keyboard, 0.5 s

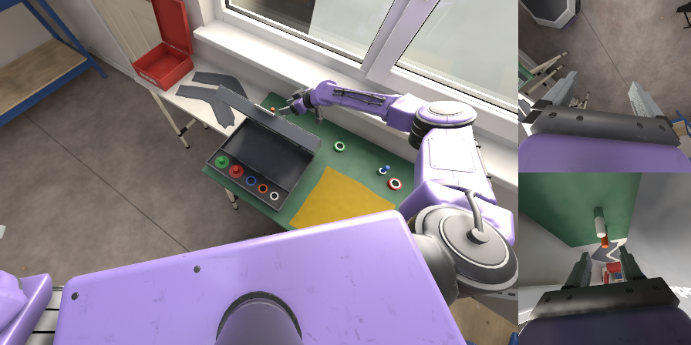R 115 651 593, -56 73 39, -57 0 -82, 50. L -588 415 41, 0 100 0, -98 0 -20, 94. Base. Head -11 66. Camera 762, 0 91 41, 100 0 0

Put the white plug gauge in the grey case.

R> a4 f4 w4
